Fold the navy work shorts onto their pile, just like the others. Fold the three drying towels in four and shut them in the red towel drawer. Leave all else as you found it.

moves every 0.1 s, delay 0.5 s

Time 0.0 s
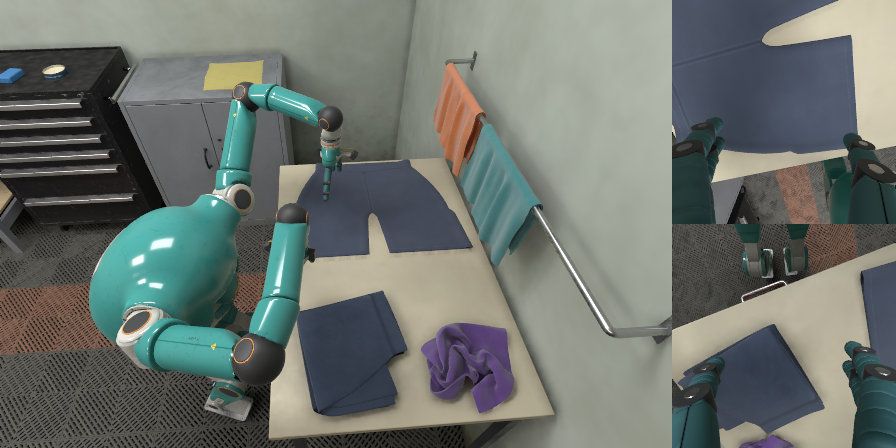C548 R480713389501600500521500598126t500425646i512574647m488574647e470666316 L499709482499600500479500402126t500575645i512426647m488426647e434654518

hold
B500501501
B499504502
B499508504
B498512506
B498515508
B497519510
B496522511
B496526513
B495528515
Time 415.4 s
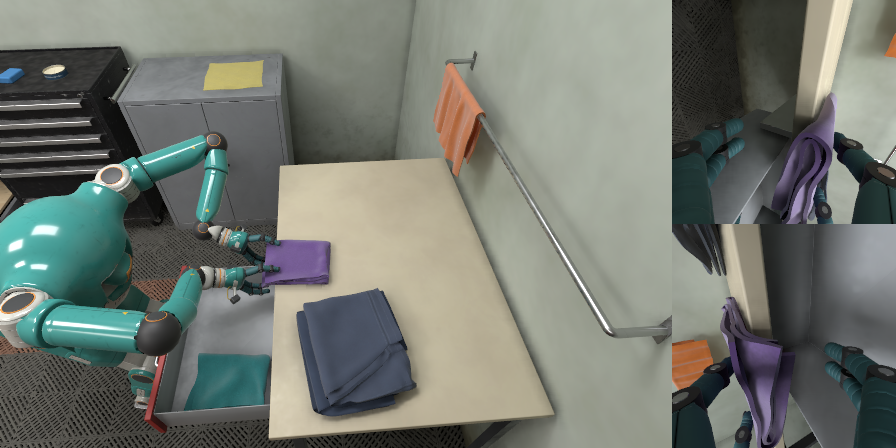C548 R450758419589539525461592497092t500442645i512550646m488552647e406696342 L447759447591539490540408503090t500557646i512450647m488450646e397698517

R502498500500500496500t500505500i500495500m500495500 L502498500500500496500t500495500i500505500m500505500
R503498500500500496500t500505500i500495500m500495500 L502498500500500497500t500496500i500505500m500505500
R502498500t500504500i500495500m500495500 L502497500500500497500t500496500i500505500m500505500
R501497501t500504500i500495500m500495500 L501497500500500499500t500496500i500505500m500505500
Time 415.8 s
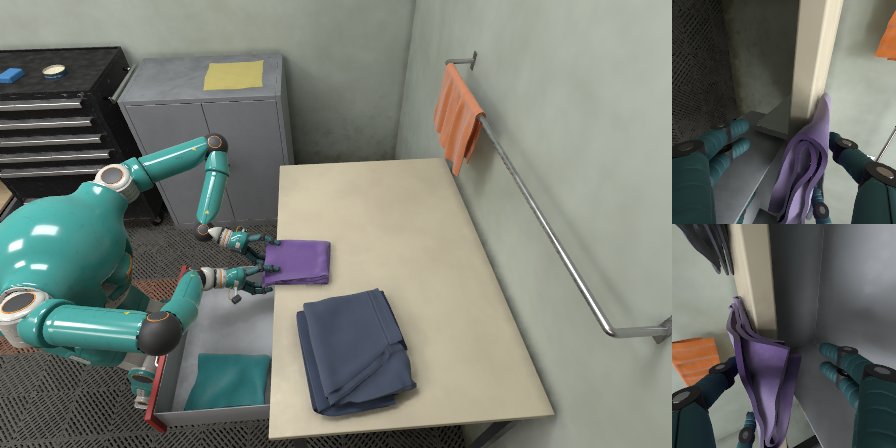C548 R451757419591534525465594497081t500448645i512545646m488546647e406697342 L448758447593535490535406503079t500552646i512455647m488455646e397699516

R501496501t500504500i500495500m500495500 L500497500500500501500t500496500i500505500m500505500
R501496500t500505500i500495500m500495500 L501496500500500502500t500495500i500505500m500505500
R501497500500500501500t500505500i500495500m500495500 L501496500500500502500t500495500i500505500m500505500
R500497500500500502500t500505500i500495500m500495500 L500496500500500502500t500495500i500505500m500505500
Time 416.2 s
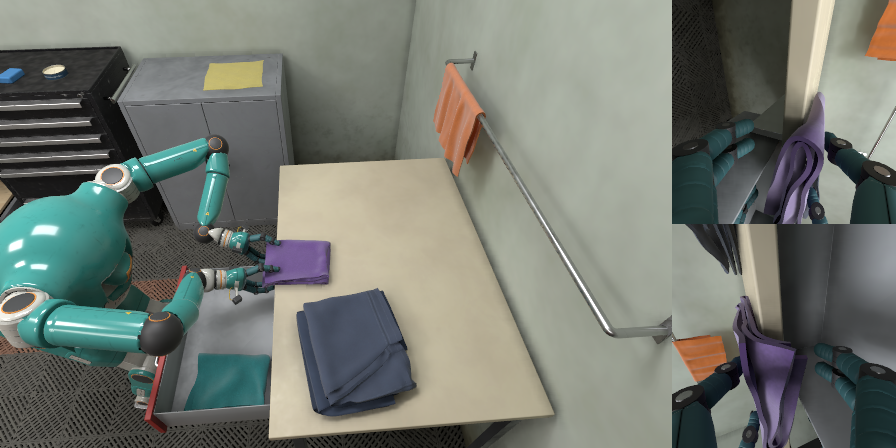C548 R452756419592530525470595497070t500453645i512539646m488541647e406698342 L449757447595530490530405502068t500547646i512461647m488461646e398700516

R500496500500500503500t500505500i500495500m500495500 L500496500500500503500t500495500i500505500m500505500
R501496500500500503500t500505500i500495500m500495500 L500496500500500503500t500495500i500505500m500505500
R501496500500500503500t500505500i500495500m500495500 L500496500500500503500t500495500i500505500m500505500
R500497500499500503500t500505500i500495500m500495500 L501496500499500503500t500495500i500505500m500505500
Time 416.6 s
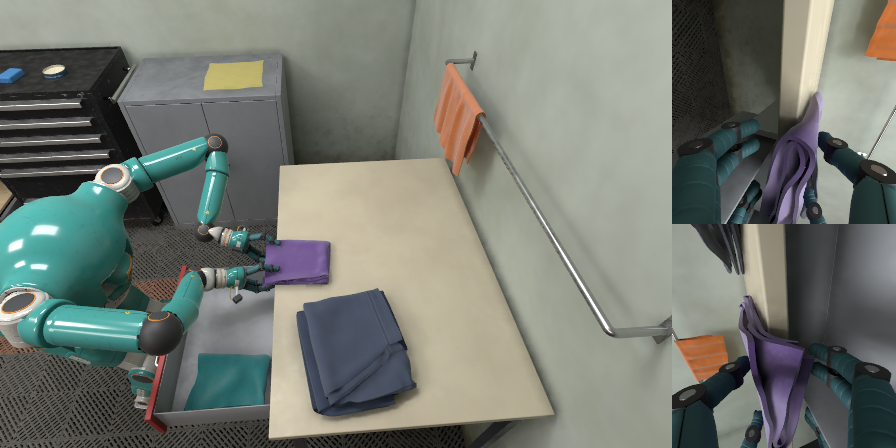C548 R453755420592530525470595497059t500458645i512533646m488535647e406697342 L449756447594532490532405502057t500542646i512467647m488467646e397699517

R500496500499500504500t500505500i500495500m500495500 L501496500499500504500t500495500i500505500m500505500
R500496500500500504500t500505500i500495500m500495500 L500496500500500505500t500495500i500505500m500505500
R500496500500500504500t500505500i500495500m500495500 L500496500500500505500t500494500i500505500m500505500
R501496500499500505500t500504500i500495500m500495500 L501496500500500505500t500494500i500505500m500505500
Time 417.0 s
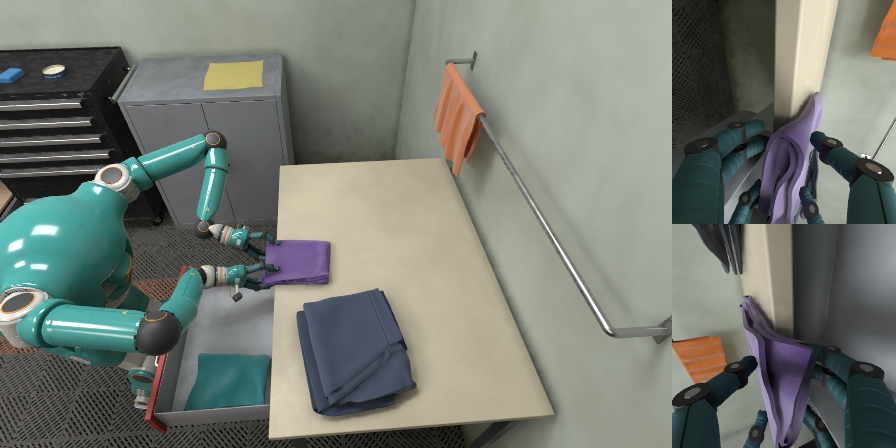C548 R453753420591534525466594498048t500464645i512528646m488529647e406695341 L449754447593536490536407502046t500536646i512472647m488472647e396696517

R501496500499500506500t500505500i500495500m500495500 L501496500499500506500t500494500i500505500m500505500
R501495500500500506500t500505500i500499500m500495500 L501495500499500507500t500494500i500505500m500505500
R500494500500500507500i500499499m500495500 L501494500499500507500t500494500i500505500m500505500
R500494500499500508500t500505500m500495500 L500494500500500506500t500494500i500506500m500505500
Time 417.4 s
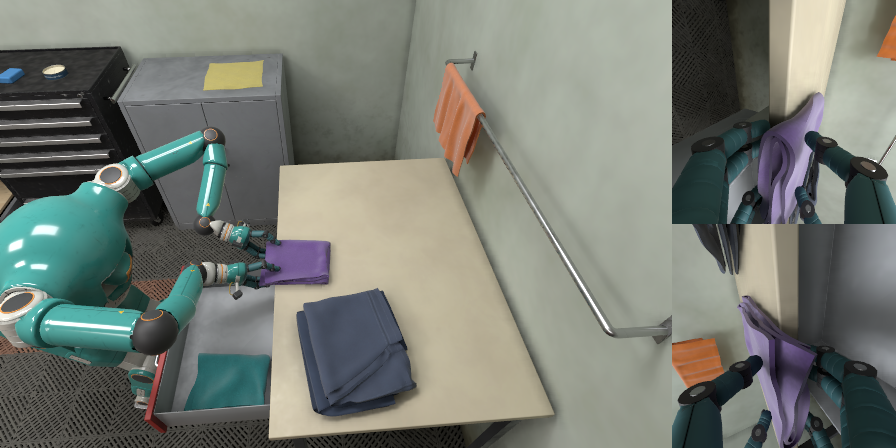C548 R453752420589539525460592497037t500469645i512522646m488524647e406692340 L450753447590541490542409503034t500530646i512478647m488478646e395693518

R500494500499500508500t500505500m500495500 L500494500500500505500t500494500i500501500m500505500
R500494500m500494500 L501495500t500494500m500505500
R500495500t500505500m500494500 L501496500t500494500m500505500
R500497500t500505500m500494499 L500496500t500493500m500505500
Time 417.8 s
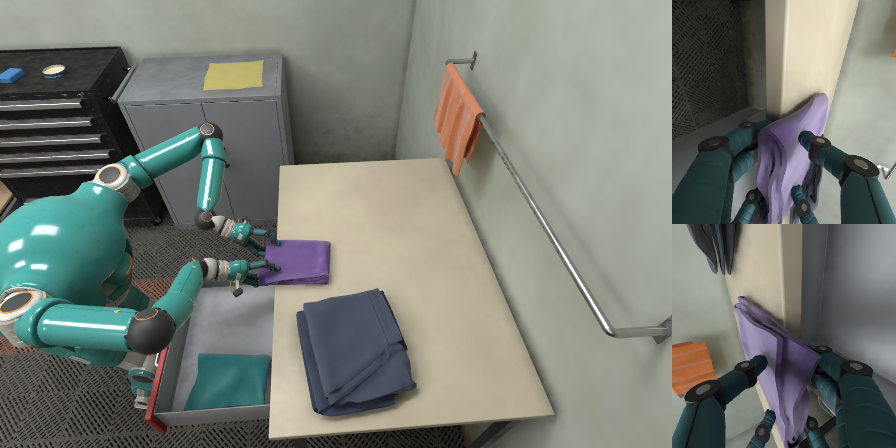C548 R453750420584549525451587496027t500475645i512520646m488517647e405688339 L450751447586551490551414504021t500522646i512483647m488485647e394689520

R501497500t500505500m500494499 L500496500t500493499m500506499
R501498500t500505500m500494500 Lt500492499m500507500
Rt500506500e499495502 L500499500t500496498m500507499
Rt500506499m500494499 Lt500488495i500508497m500509496e500498499
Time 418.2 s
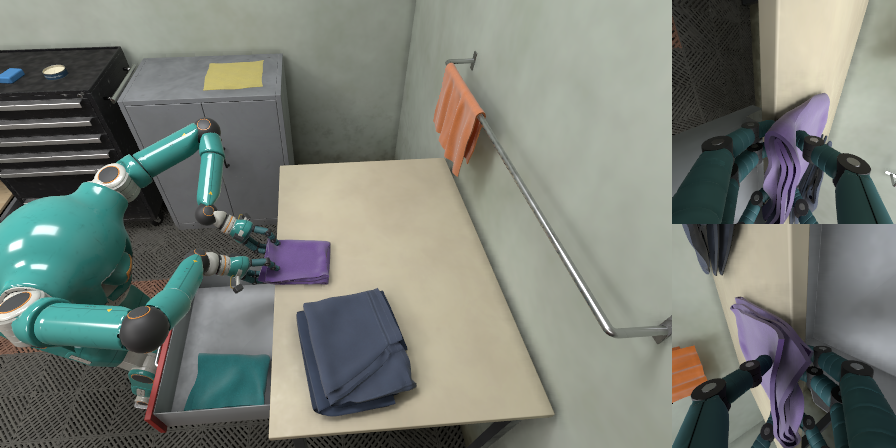C548 R453747420581553524446584496019t500480645i512520646m488511647e404684338 L450749447584554490554416504013t500516647i512483647m488489647e393686520

Rt500507499m500492499 Lt500479490i500516494m500516492
Rt500507497i500498499m500494497 Lt500472485i500520492m500521489
Rt500516493i500490497m500487494 Lm500520490
Rt500524488i500484495m500481490
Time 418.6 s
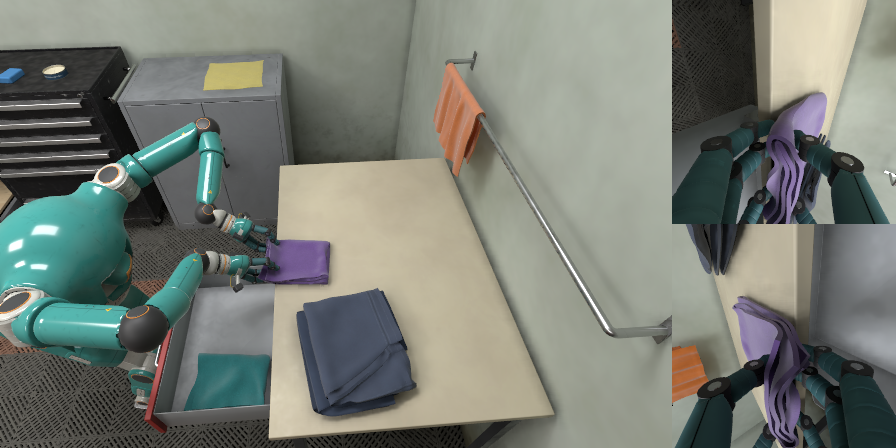C548 R453747420581553524446584496015t500483646i512520646m488508648e404683338 L450748447584554490554416504010t500514647i512483647m488490648e392686521

Rt500526486i500484494m500479489
Rt500524487
Ri500489496
hold
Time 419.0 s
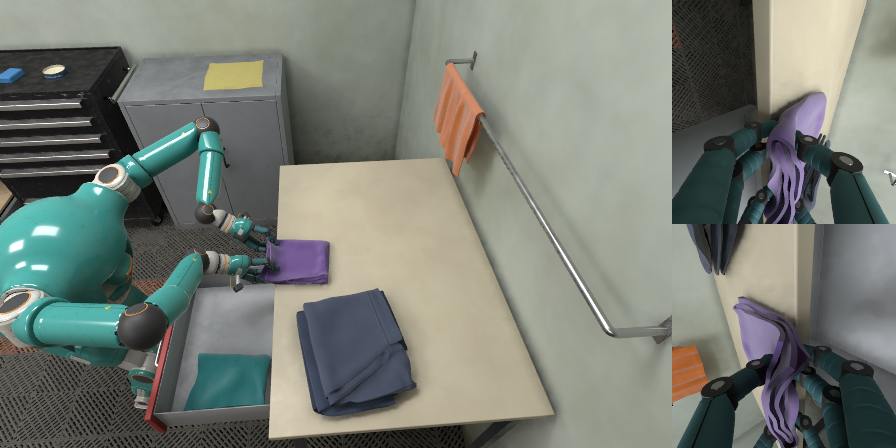C548 R453747420581553524446584496011t500485646i512518645m488507648e404682339 L450748447584554490554416504005t500512646i512488646m488491647e392685520

Ri500490496
hold
L500500501
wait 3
R500493500500500502500 L500492500500500502500
R500485500500500505500 L500484500499500504500
R502476499500500507500 L501476500499500507500
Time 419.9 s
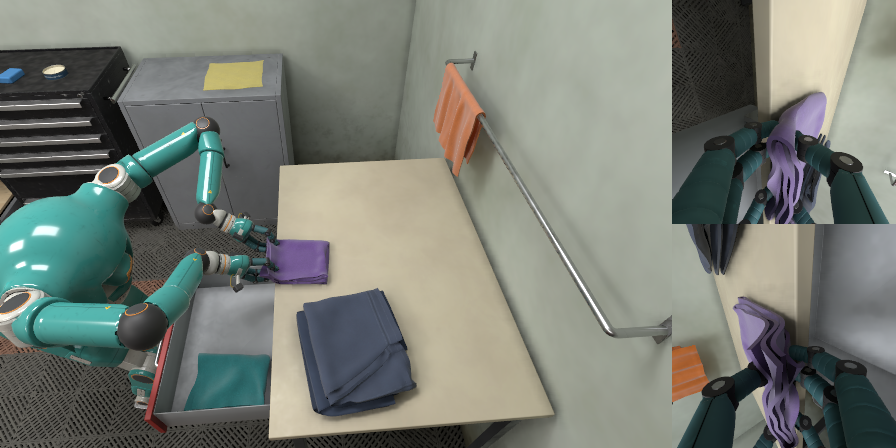C548 R453747420581553524446584495006t500487646i512512644m488507647e404682339 L450748447584554490554416504005t500512646i512488646m488491647e392685520

R503472499499501508500 L503472501499500509500t500475486
R505469500499501509500 L505469501499500509500
R506469501499500510500 L505469501499500509500
R507470500499500510500 L506469500499500510500
R507469500499500510500 L507469500499500511500e493480496
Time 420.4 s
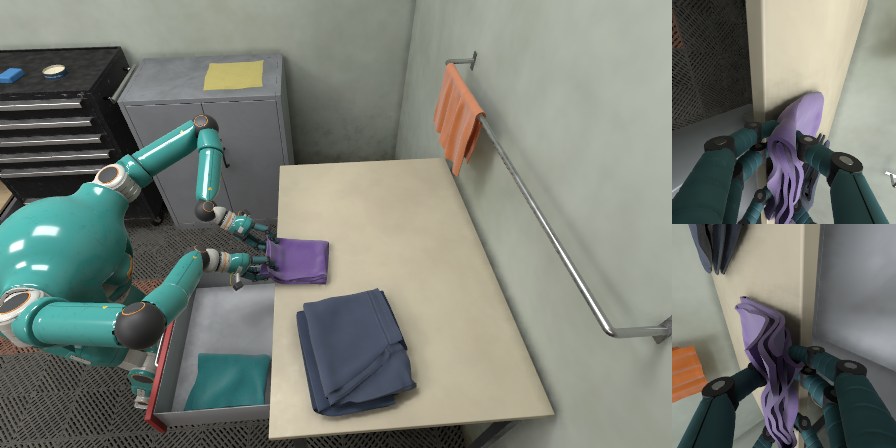C548 R453743420578557524442581495006t500487645i512512644m488507647e402677337 L450744447582557489558418505005t500512646i512488646m488491647e390681522

R507469500499500511500 L506469501499500511500
R506469500500500511500 L505469501499500511500
R505469500500500510500t500523488 L504469500499500510500
R502468499499500510500 L502468499499500510500
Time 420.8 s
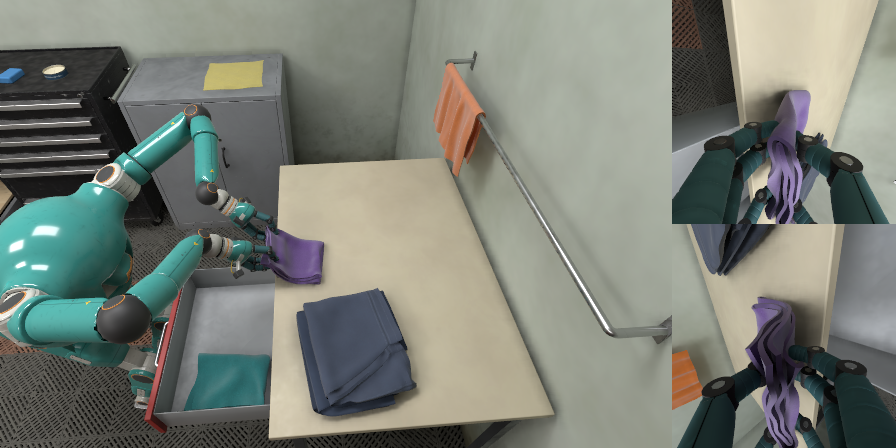C548 R456728420569569523430571494006t500487645i512512644m488508647e399668337 L452729447572569489570428506005t500511646i512487646m488491647e386673523

R498467498499500510500 L498467497499500510500
R495468496499500509500e494488505 L495468495499500509500
R493475492499501507500m500478489 L493475492500500507500t500476487
R491483488499501506500 L490483489500500506500
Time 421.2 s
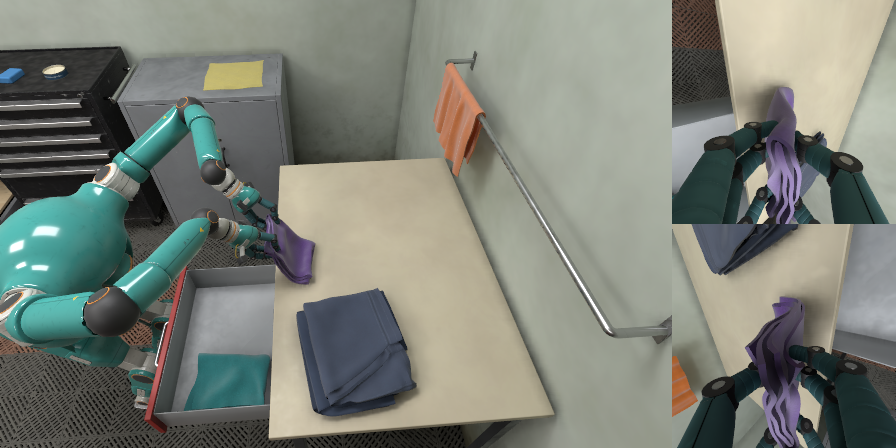C548 R458717420558578523421561493006t500487645i512513644m488508647e396663338 L454718447561578488579439506005t500511646i512487646m488491647e384666520

R488489482500500505500 L487489482500500505500e507495488
R485492476500500503500 L484492477500499503500e508496487
R483495473500500503500 L483495473500499503500e508494484
R482497472 L482497473
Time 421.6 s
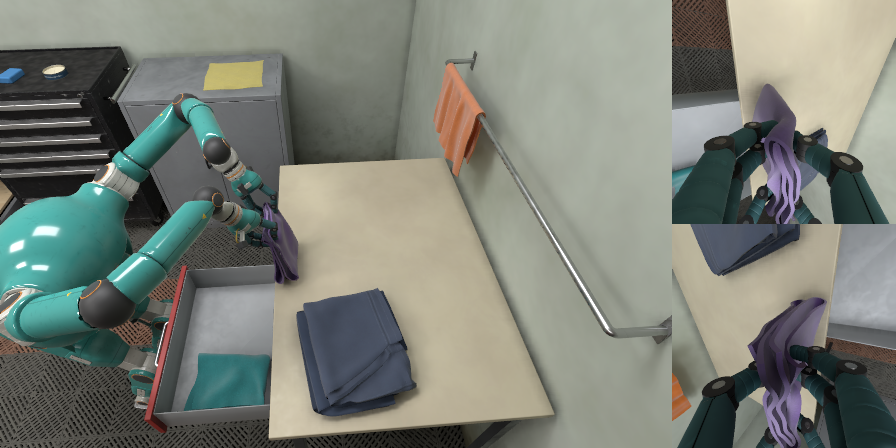C548 R456704418547585522414550492006t500488645i512513644m488508648e394659340 L453705446550586487587451507005t500511645i512487646m488490648e385662516

R483500473 L483501474e509499486
R484503474 L484504475e510502486
R486506477 L486506478
R488507479 L487507480
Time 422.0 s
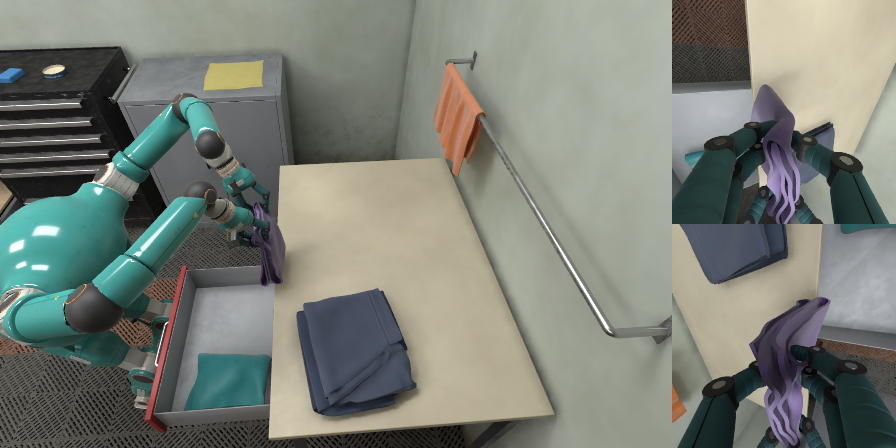C548 R450699409541589521410544492006t500488645i512513645m488508648e391657331 L446700436544589487590456508005t500511645i512487646m488490648e388659510

R491507484500501499500 L490506484
R494506488 L493506489500500499500
R497503494e495498494 L497504495
R499501498 L499501498
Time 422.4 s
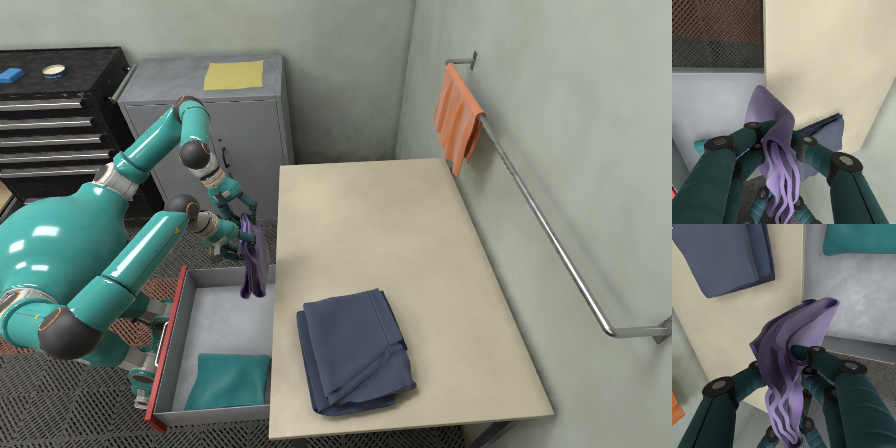C548 R443700398541589521410543492006t500488645i512513645m488508648e386658319 L439701425544589487590457508005t500511645i512487646m488490648e392659504

hold
L500500501
hold
hold
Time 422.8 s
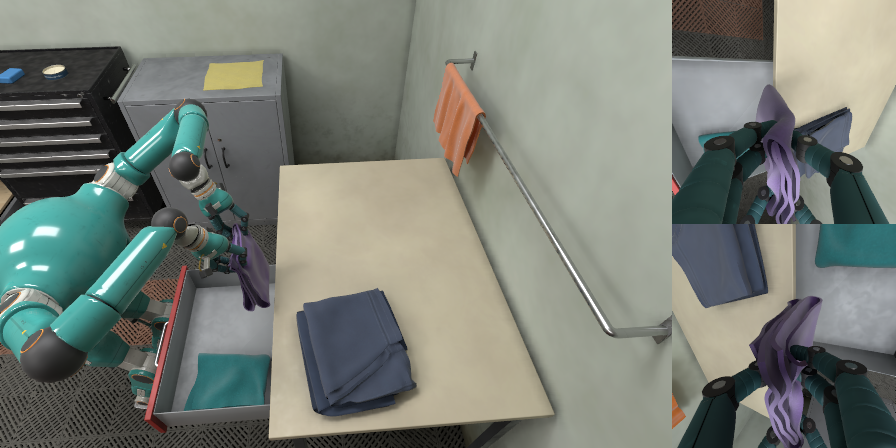C548 R440702393542588521411544493006t500488645i512513645m488508648e383659313 L436703420545588487589456507005t500511645i512487646m488490648e393658500

hold
hold
hold
hold
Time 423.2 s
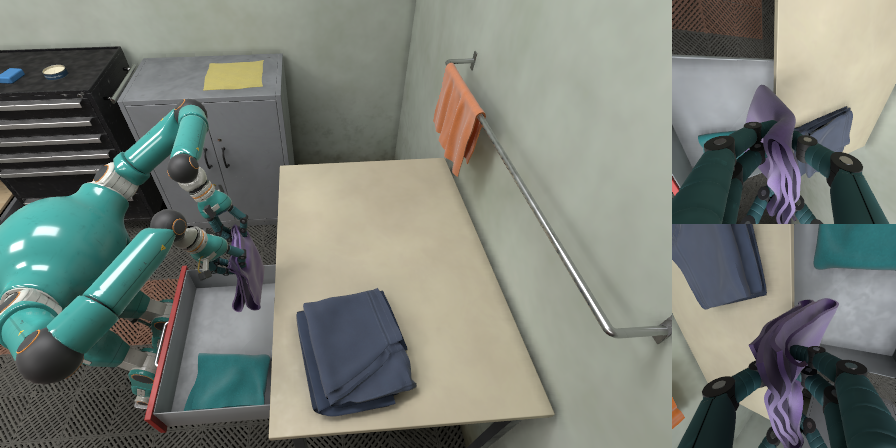C548 R440702393542588521411544493006t500488645i512513645m488508648e383658313 L436703420545588487589456507005t500511645i512487646m488490648e393658500

hold
hold
hold
hold
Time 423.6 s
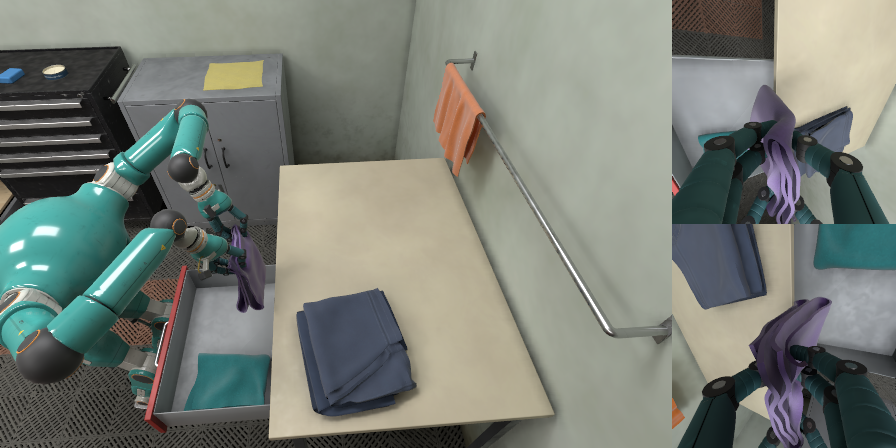C548 R440702393542588521411544493006t500488645i512513645m488508648e383658313 L436703420545588487589456507005t500511645i512487646m488490648e393658500

hold
hold
hold
hold
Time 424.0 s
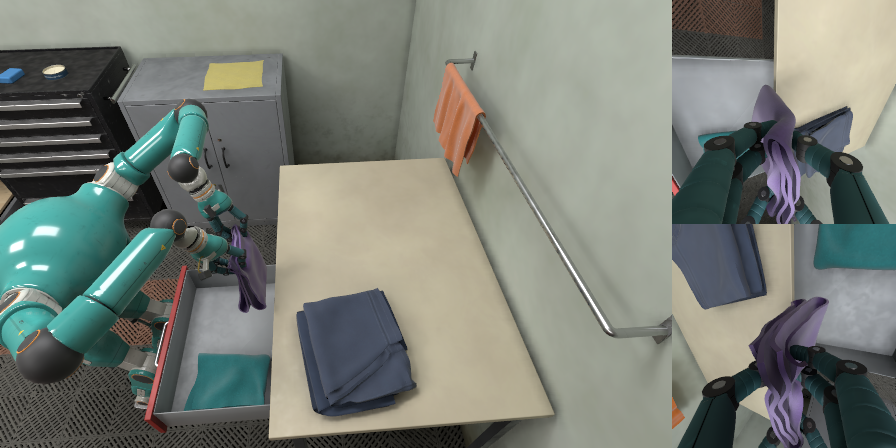C548 R440702393542588521411544493006t500488645i512513645m488508648e383658313 L436703420545588487589456507005t500511645i512487646m488490648e393658500

hold
hold
hold
hold
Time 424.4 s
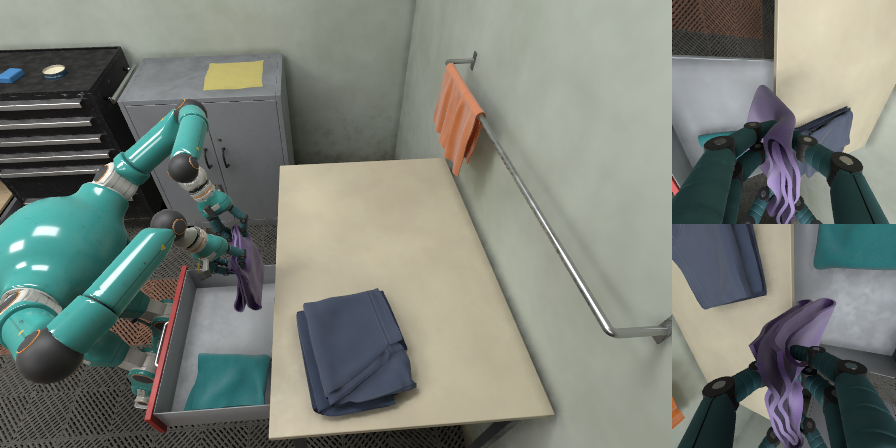C548 R440702393542588521411544493006t500488645i512513645m488508648e383658313 L436703420545588487589456507005t500511645i512487646m488490648e393658500

hold
hold
hold
hold
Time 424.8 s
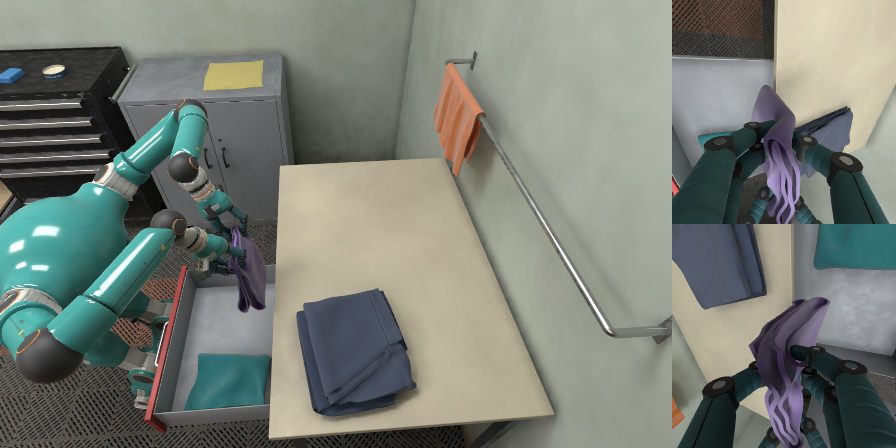C548 R440702393542588521411544493006t500488645i512513645m488508648e383658313 L436703420545588487589456507005t500511645i512487646m488490648e393658500

hold
hold
hold
hold
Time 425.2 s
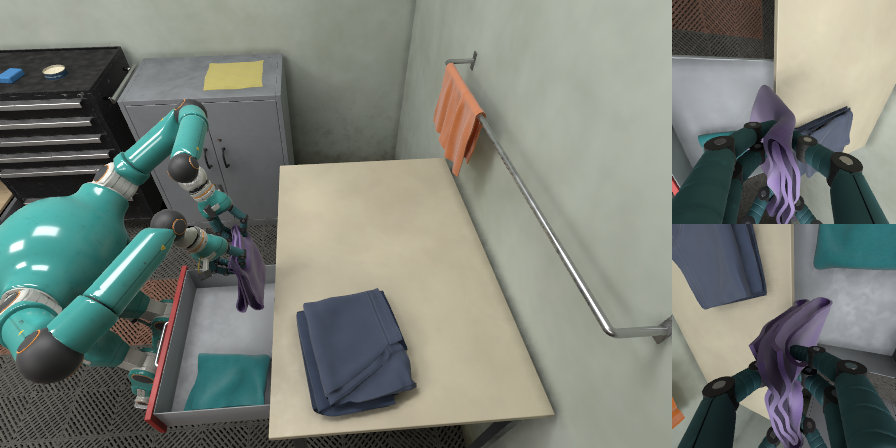C548 R440702393542588521411544493006t500488645i512513645m488508648e383658313 L436703420545588487589456507005t500511645i512487646m488490648e393658500

R498506501500500499500 L498507501500500499500
R497514502501500497500 L497514502501500497500
R497522502501499496500 L497522503501499496500
R497527502502499495500 L497527502502499495500
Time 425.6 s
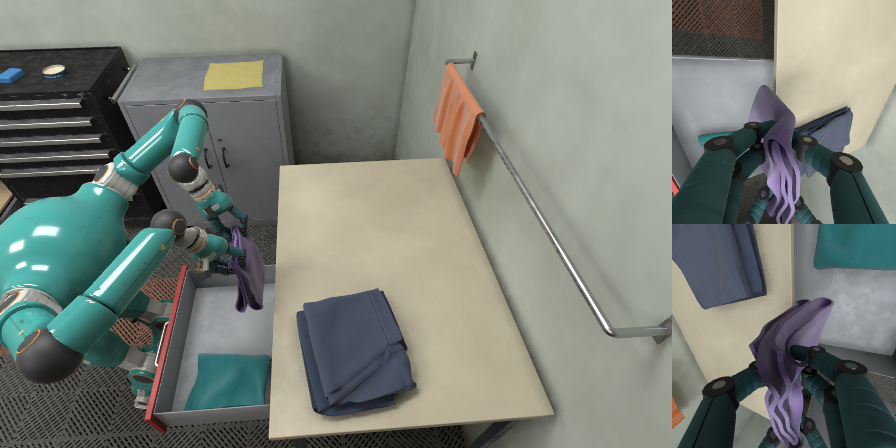C548 R440702393542588521411544493006t500488645i512513645m488508648e383658313 L436703420545588487589456507005t500511645i512487646m488490648e393658500

R497530501502500493500 L498530501502499493500
R498531500502500493500 L498530500502499493500
R499530499502499493500e501510494 L499531500502499493500e507507495
R500530499502499493500 L500531500502499493500e507507493
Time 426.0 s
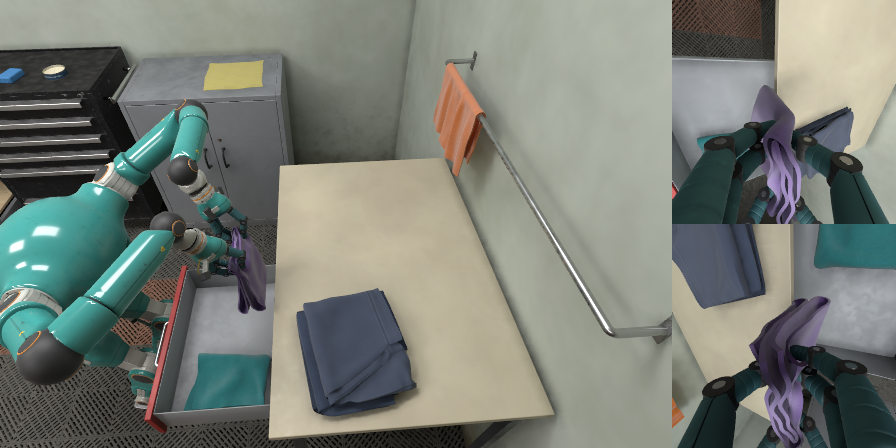C548 R439706393544587522412547493006t500488645i512513645m488508648e383660312 L436707421547587488588453507005t500511645i512487646m488490648e394660501

R502530500502500494500 L503530501502499495500
R505530500502500496500 L506530501502499496500
R509529501501499497500 L509528501502498496500
R511528501501499497500 L510528501502498497500
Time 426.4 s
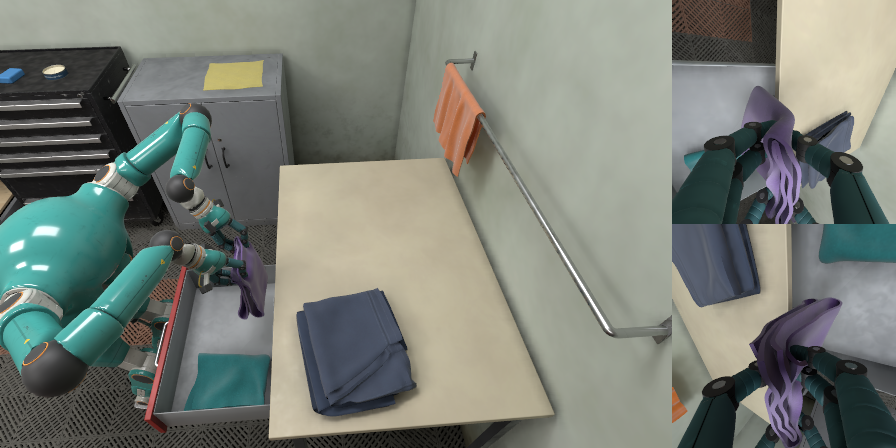C548 R438719394552582524417555493006t500488645i512513644m488508648e384665309 L435720421556583491583445507005t500511645i512487646m488490648e397663500

R512527500502499497500 L512527501501499498500
R512526500 L512527501501499499500
R505527500501500500500 L505527500
R496527499501500501500e505512500 L496528500501499501500e506510491
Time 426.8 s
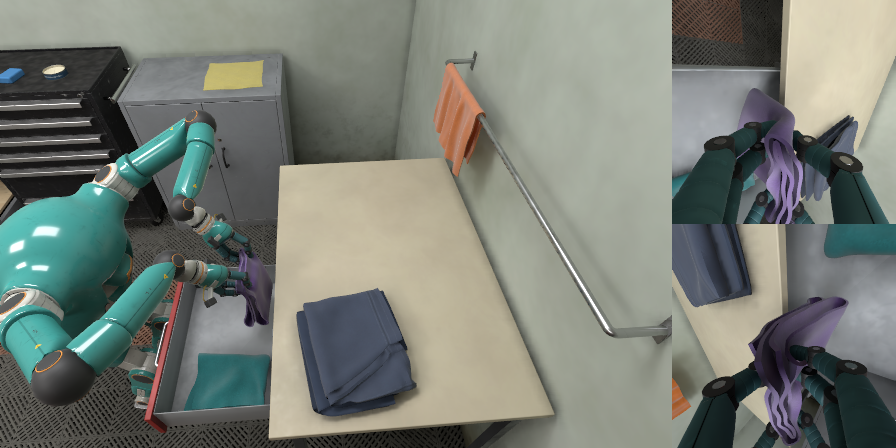C548 R441733394558577527422562493006t500488645i512513644m488508648e387672308 L437734421562578495578438506005t500511646i512487646m488491647e401669497

R487526498501499502500 L488526499502499502500e507511491
R483523498501499502500 L484523499501499502500e506511490
R481522498501500503500 L481523499501499503500
R480521498501500504500 L479521499501499504500
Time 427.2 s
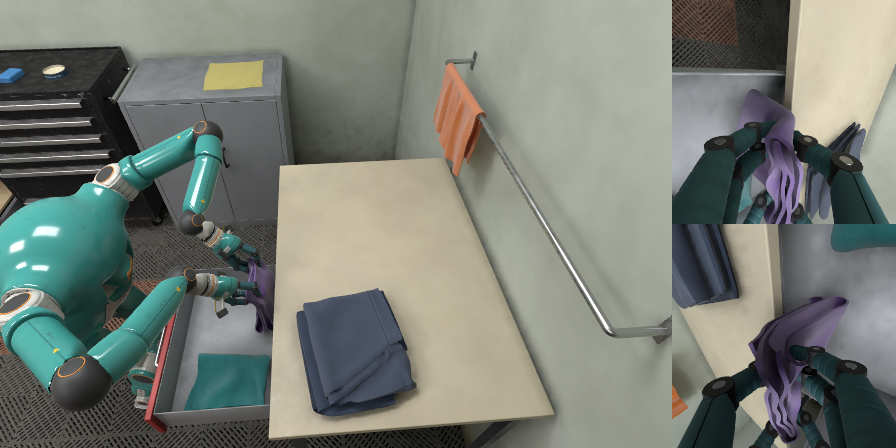C548 R445745394560575529423564494006t500488645i512513644m488508648e391679309 L441746422564577497577436506005t500511646i512487646m488491647e404676494

R478520498500499505500 L478520498501499505500
R477518498500499506500 L478519498501499506500
R477518498500500506500 L477519498500499506500
R477518497500500506500 L477519499500499506500
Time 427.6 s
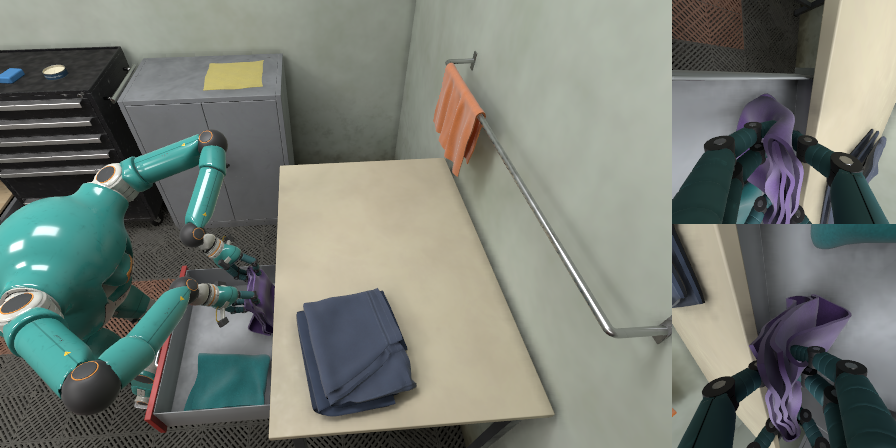C548 R438756394557576531421561494006t500488645i512513644m488508648e391684308 L435756421561579499579439506005t500511646i512487646m488491647e407680490

R477518497500500507500 L477519499500500507500
R477518498500500507500 L477518498500500507500
R477518498500500507500 L477517498500499507500
R476516498500500506500 L477517498500499507500
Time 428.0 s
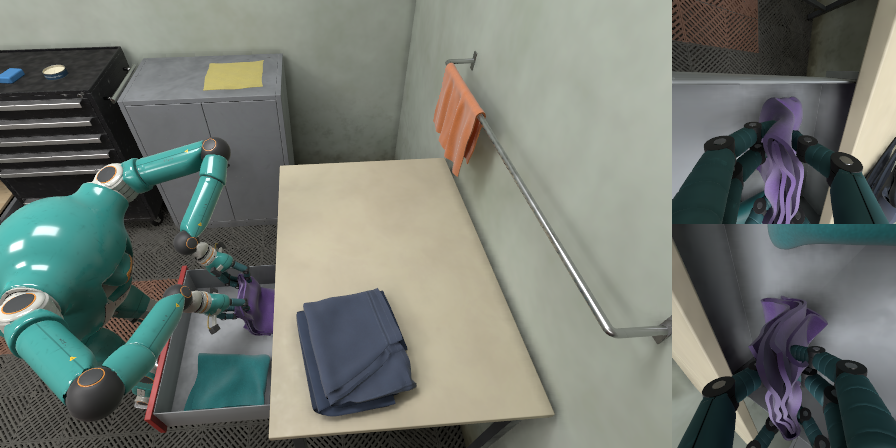C548 R429764393550581531417555493006t500488645i512513644m488508648e391688306 L425765420555584500583445507005t500511645i512487646m488491647e409685486

R478515498499500506500 L478515499500500506500
R480513498499500506500 L480514499500500505500
R485510498500500505500 L485511499499500505500
R489507499500500504500 L489508499499500504500
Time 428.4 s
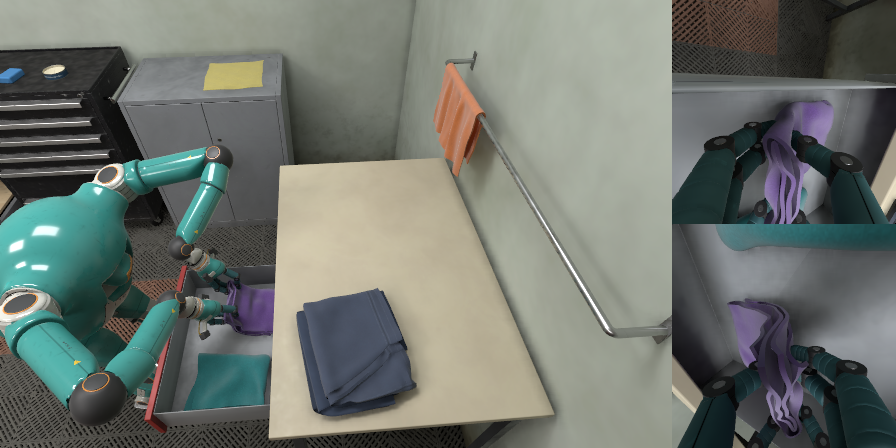C548 R418772392542585531412546493006t500488645i512513644m488508648e392692306 L415773419546589500588454507005t500511645i512487646m488491647e410690483

R494504499 L494504500500500502500
hold
hold
hold
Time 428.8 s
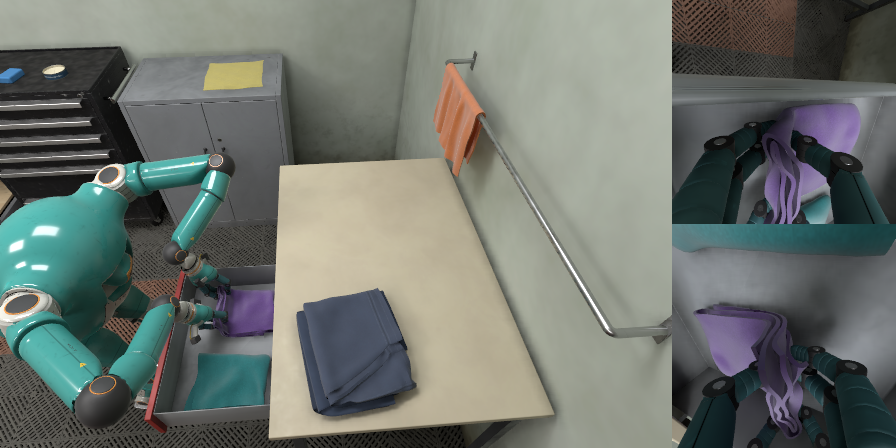C548 R410778391535588531408539492006t500488645i512513644m488509648e392695305 L406779419539592500592461508005t500510645i512487646m488490648e411695481

Rt500518490i500491496m500481490 Lt500480489i500515493m500517491
R500500500t500504497i500501500m500497496 Lt500496496i500502497m500503496
R499500500t500487501i500512502m500514499 Lt500514500i500489500m500486499
Rt500481501i500516502m500520499 L499500500t500520500i500484500m500481499
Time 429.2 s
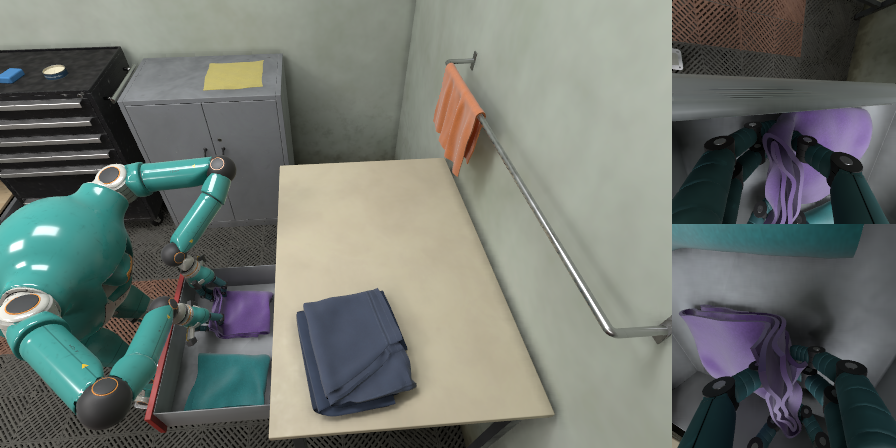C548 R408779391533589531408537492006t500488645i512513644m488509648e392696305 L405780419538593500592462508005t500510645i512487647m488490648e411696481

Rt500480501i500516501m500520499 L499500500t500521501i500484501m500481500
Rt500489500i500508500m500512499 Lt500512500i500491500m500489500
Rt500497500m500504500 Lt500503500i500497500m500496500
Rt500501500
Ri500499500 Lm500501500
R500499500m500499500 L500499500
